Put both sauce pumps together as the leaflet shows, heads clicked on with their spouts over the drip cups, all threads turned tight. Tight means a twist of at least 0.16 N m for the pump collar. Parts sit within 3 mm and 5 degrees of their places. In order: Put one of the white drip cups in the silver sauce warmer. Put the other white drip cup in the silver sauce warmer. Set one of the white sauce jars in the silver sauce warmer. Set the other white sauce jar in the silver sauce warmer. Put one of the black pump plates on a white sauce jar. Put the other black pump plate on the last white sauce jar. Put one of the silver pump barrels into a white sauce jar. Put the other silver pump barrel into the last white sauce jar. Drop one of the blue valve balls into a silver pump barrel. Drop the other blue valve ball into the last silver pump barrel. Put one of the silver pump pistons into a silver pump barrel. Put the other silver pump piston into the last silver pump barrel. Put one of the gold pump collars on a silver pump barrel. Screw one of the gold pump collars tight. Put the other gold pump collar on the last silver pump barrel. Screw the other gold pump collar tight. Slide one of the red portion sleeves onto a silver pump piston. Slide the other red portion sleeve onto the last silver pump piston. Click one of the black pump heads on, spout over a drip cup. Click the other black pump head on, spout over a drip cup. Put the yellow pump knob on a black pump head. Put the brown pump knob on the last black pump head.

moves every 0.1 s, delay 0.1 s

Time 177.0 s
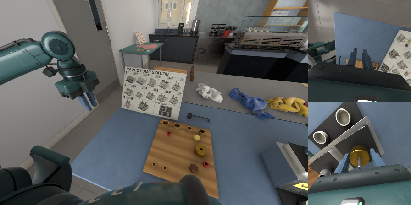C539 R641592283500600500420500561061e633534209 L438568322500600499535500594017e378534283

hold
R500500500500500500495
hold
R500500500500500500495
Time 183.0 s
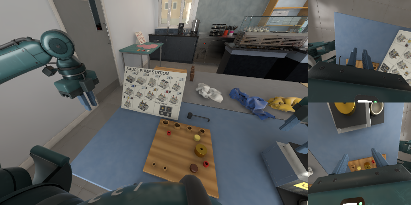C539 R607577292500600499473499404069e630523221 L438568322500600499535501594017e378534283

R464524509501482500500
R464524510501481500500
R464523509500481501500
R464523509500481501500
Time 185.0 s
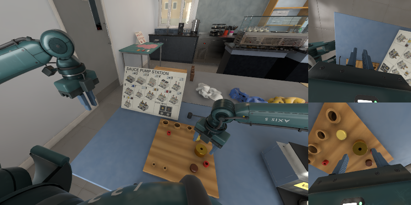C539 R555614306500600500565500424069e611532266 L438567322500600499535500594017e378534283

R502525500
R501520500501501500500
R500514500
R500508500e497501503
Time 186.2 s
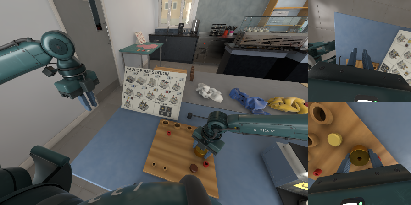C539 R556625306500600500564500423051e610536267 L438568322500600499535500594017e378534283

R500500500500500500490
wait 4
R501489500500499500500
R503479499500498500500
R512474497500493500500
R523474494500487500500
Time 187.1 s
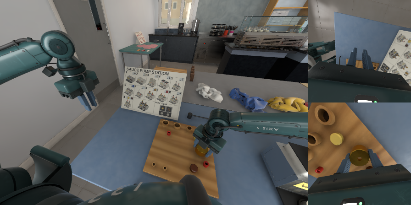C539 R556621306500600500565500424051e611534266 L438568322500600499535501594017e378534283

R530472492500483500500
R532471491499482499500
R532471491499481499500
R533472490499481500500
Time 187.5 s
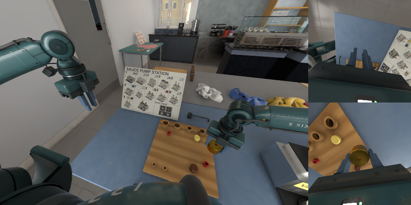C539 R567609302500600500581500441051e619529255 L438568322501600499535500594017e377534283

R534473490500482500500
R535474490500482500500
R536475490500482500500e511495467
R537476490500481499500e510496467
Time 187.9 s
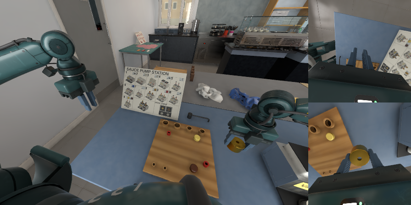C539 R584596298500600500595501469051e627525237 L438568322501600499535501594017e378534283

R538477489500481499500e508500470
R539479489499481500500e507502471
R540479489499481500500
R540479489500482499500
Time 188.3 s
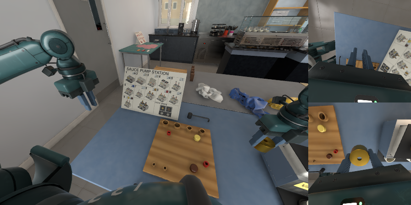C539 R598587293500600500600500493051e630525226 L438568322501600499535500594017e378534283

R539479489500482499500
R539478489500481500500
R539479489499481500500
R539479490500481499500
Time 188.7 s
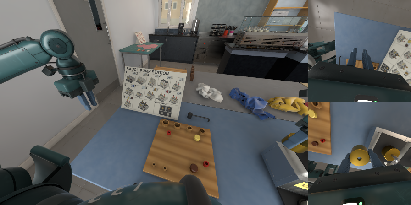C539 R615578289500600500598500520051e632528216 L438567322501600499535500594017e378534283

R539479489500481499500
R539479489500482500500
R539479489499482500500
R540480489500481499500e499494495
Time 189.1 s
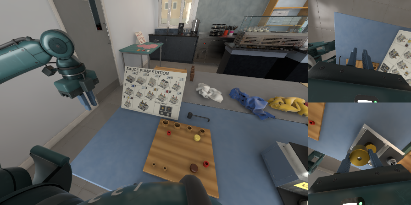C539 R632569284499600500589500546051e632529211 L438567322501600499535500594017e378534283

R540482489500481499500e499495497
R540485489500481499500e500498501
R540490489499481499500e500499503
R541493488500481499500e500497503
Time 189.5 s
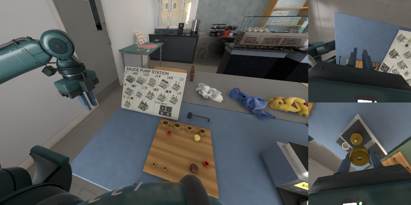C539 R649562279500600500573500569051e632528210 L438568322501600499535500594017e378534283

R542496489500482500500e499496505
R542500489500482500500e499496508
R540504489500482499500
R536506490500484499500
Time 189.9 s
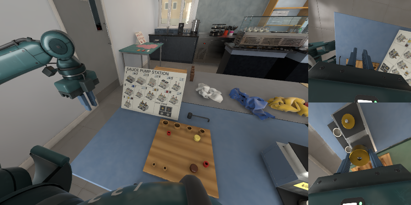C539 R667560274499600500552501586051e631526212 L438568322500600499535500594017e378534283

R527505493500488499500
R518503496500492499500
R509502499500496499500
hold
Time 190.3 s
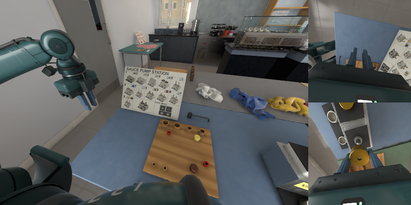C539 R679562270499600500535500594051e631525216 L438568322500600499535500594017e378534283

hold
hold
hold
R496508500
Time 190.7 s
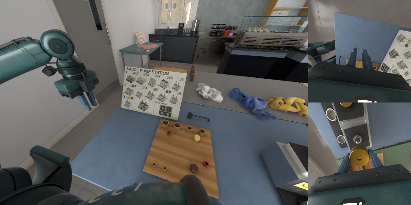C539 R680562270500600500534500594051e631525216 L438568322500600499535500594017e378534283

R492516501
R490521501
R491520501500500501500
R494516500
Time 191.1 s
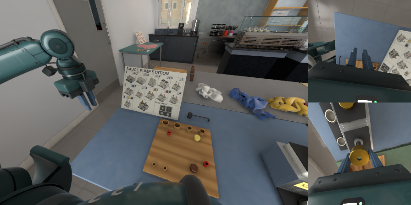C539 R676569271500600500534500594051e632528213 L438568322500600499535501594017e378534283

R498510501
R499508500
R500508500
R500508500
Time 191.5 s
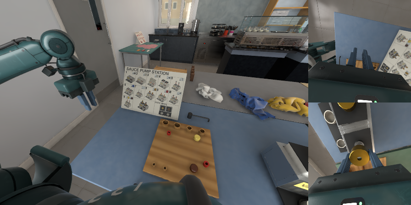C539 R675574271499600500534500594051e632530211 L438568322500600499535501594017e378534283

R500508500
R500513500
R500520500
R500527500
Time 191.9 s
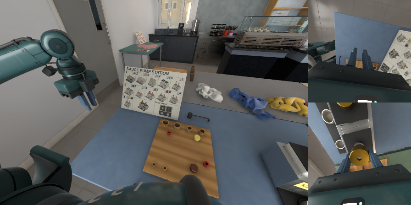C539 R675579271499600500534500594051e632532211 L438568322500600499535500594017e378534283

R500529500
R500522500
R500513500
R500505500
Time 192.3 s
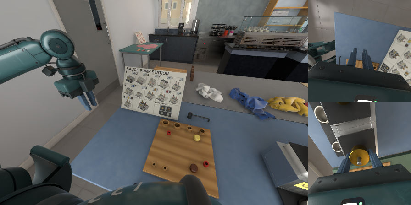C539 R675589271499600500534501594051e633535210 L438568322500600499535501594017e378534283

R500502500
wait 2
R500502500500521500500
R500502500500543500500e500497500
R500502500500551500500
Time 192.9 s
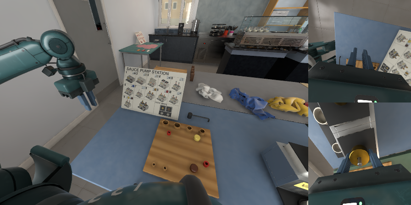C539 R675590271499600500552501585051e633534210 L438568322501600499535500594017e378534283

R500502500500552500500
R500502500500553500500
R500502500500553500500
R500502500500552501500
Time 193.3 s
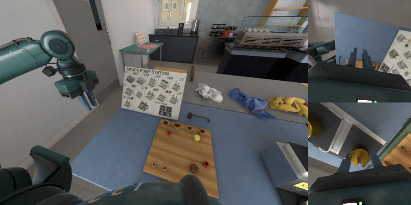C539 R675590271500600500594500534051e633534210 L438568322501600499535500594017e378534283

R500502500500552501500
R500502500500552501500e500497501
R500502500500552501500
R500502500500553501500
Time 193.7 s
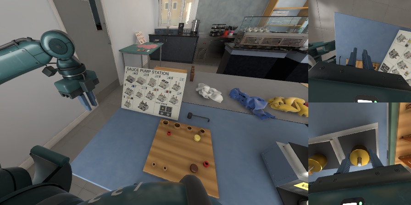C539 R675590271500600500587500451051e633534209 L438568322501600499535500594017e378534283

R501501499500553501500
R501501499500552501500
R500502499500552501500
R500502499500552501500
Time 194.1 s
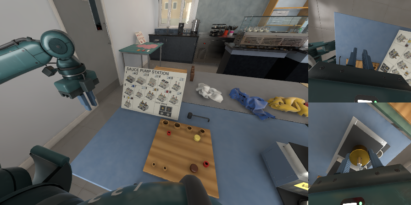C539 R675590270500600500528500404051e633534209 L438568322501600499535500594017e378534283

R500501499500552501500
R500501499500552500500e500497500
R500501500500552500500
R500501500501552500500
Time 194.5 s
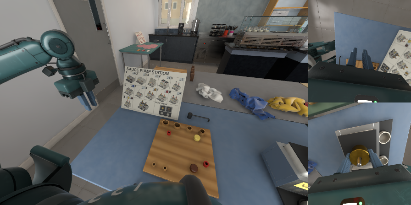C539 R675590270500600500462500408052e633534209 L438568322500600499535500594017e378534283

R500501499500552500500
R500501499500552501500
R500501500500552500500
R500501500500552500500
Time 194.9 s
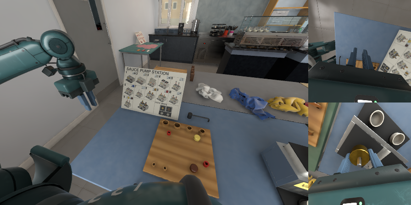C539 R675590270500600500405500469052e633534209 L438568322500600499535501594017e378534283

R500501499500548500500e500498500
R499501499500531500500
hold
R500501500
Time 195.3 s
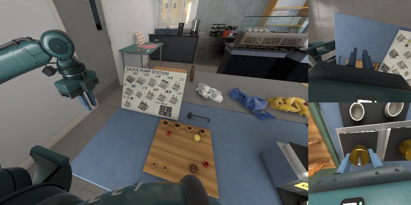C539 R675590270500600500403500523051e633534209 L438568322500600499535500594017e378534283

R500501500500500500500
hold
hold
R500501500500500500510
R500501500500500500509
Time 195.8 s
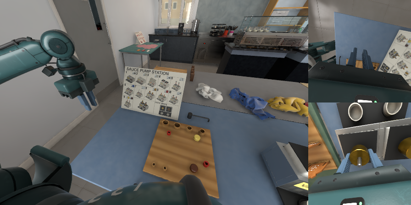C539 R675590270500600500403500525054e633534209 L438568322500600499535500594017e378534283

hold
hold
R500499500500496500500
R500500500500477500500
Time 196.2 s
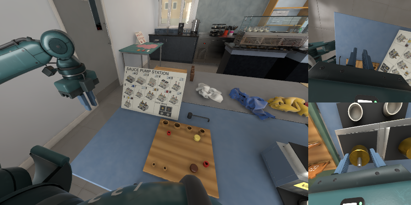C539 R675591270500600500403500525060e633534209 L438568322500600499535501594017e378534283

R501500500500458500500
R501500500500448500500
R500500501500447500500
R499500501500446500500
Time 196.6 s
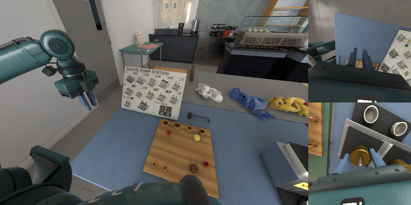C539 R675590270500600500407500465060e633534209 L438568322500600499535500594017e378534283

R500500500500446500500e499498499
R500500500501447500500
R500499500501447500500
R500500500500446499500
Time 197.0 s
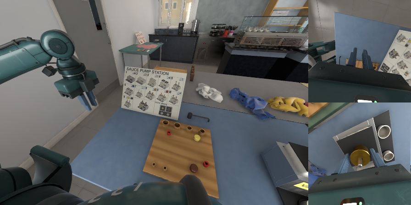C539 R675590270499600500469500405060e633534209 L438568322500600499535500594017e378534283

R500500500500446499500
R500501500500447500500
R500500500500446500500e500496502
R500500500500446500500
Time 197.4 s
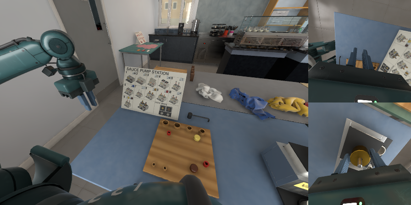C539 R675591270499600500547500411060e632534209 L438568322500600499535501594017e378534283

R500499500500447500500
R500501500500447500500
R500500500501446500500
R500500500500447500500
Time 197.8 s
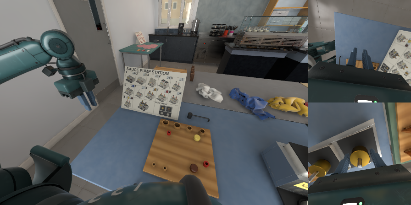C539 R675591270499600500592501462060e633534209 L438568322500600499535501594017e378534283

R500500500500447499500
R500500500500446499500
R500500500500446500500
R500500500500446500500e500498501
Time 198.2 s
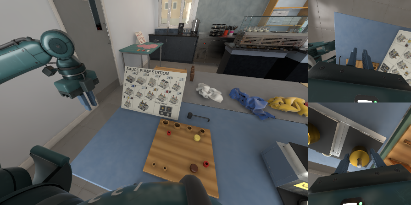C539 R675590270500600500592500539060e633535209 L438568322500600499535500594017e378534283

R500500500500446500500
R500500500500446500500
R500500500500447500500
R500500500500447500500
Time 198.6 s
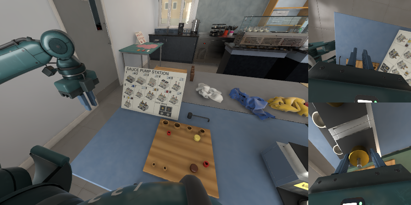C539 R675590270500600500536500593060e633535209 L438568322500600499535500594017e378534283

R500500500500451500500
R500500500500469500500
R500500499500489500500
R500500500500498500500
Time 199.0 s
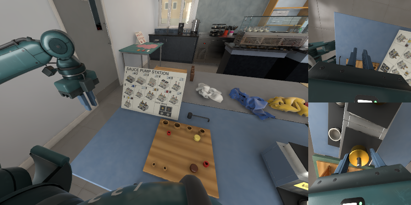C539 R675590270500600500480500598060e633535209 L438568322500600499535501594017e378534283

R500500500500500500486
hold
hold
hold
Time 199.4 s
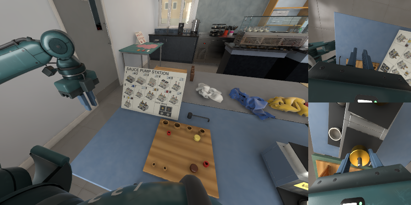C539 R675590270500600500480500598052e633535209 L438568322500600499535501594017e378534283

R500500500500504500500
R500500500500522500493e500496501
R500500500500542500504
R500500500500551500500
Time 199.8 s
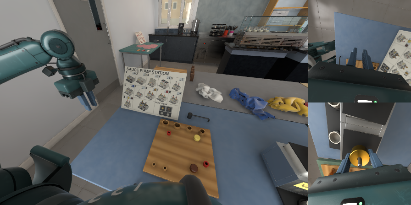C539 R675591270500600500502500600052e633535209 L438568322501600499535500594017e378534283

R500500500500553500500
R500500500500554501500
R500500500500553501500
R500501500500553500500
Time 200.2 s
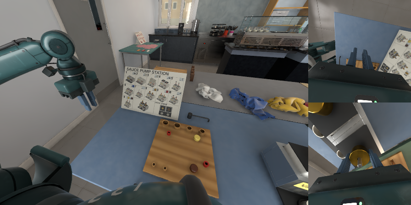C539 R675591270500600500579500562052e633535209 L438568322500600499535501594017e378534283

R500501500500553500500e500497501
R500500500500554501500
R500500500500554501500
R500501500500553501500
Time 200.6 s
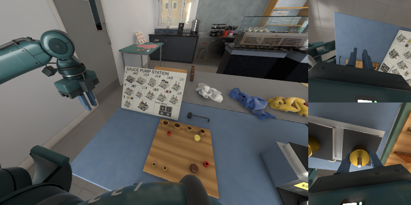C539 R675591270499600500600501497052e633534209 L438568322500600499535501594017e378534283

R500501500500554500500
R500501500500554500500
R500501500500553501500
R500500500500553501500
